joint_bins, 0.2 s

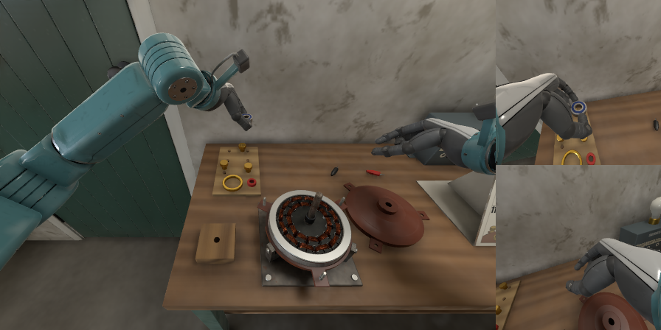R joints 38 53 5 135 50 -82 89, 553 -284 171, 44 62 -65, 82 -58 0, 16, tips 15 25 124, 16 68 125, 7 44 74. L joints 93 21 -56 101 47 -82 89, 637 -1 182, 11 -58 -81, -98 -19 0, 17, tips 17 -24 107, 17 -67 107, 6 -44 68. Torso joints 139. Base. Head 0 43. Camera 231 0 414, 73 0 -68, 0 -100 0

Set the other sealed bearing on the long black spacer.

128 128 128 128 128 128 128 42 128 128 128 128 128 128 128 128 128 130 126 131 138 146 129 115 39 128 128 128 128 128 128 128 128 128 128 128 128 128 128 128
